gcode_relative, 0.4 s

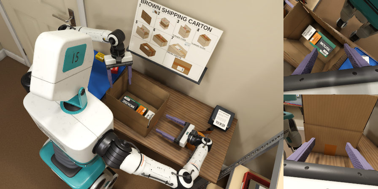R 424 -257 91, -7 97 -24, 100 7 0, 100. L 365 17 293, -16 -25 -95, -81 58 -2, 86. Base. Camera -166 -428 1293, 46 27 -84, 62 -78 9

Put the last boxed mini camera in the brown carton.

T2 G91 G1 X-33.5 Y88.9 Z-13.1 A-1.2 B-0.5 C-32.7 S86.2
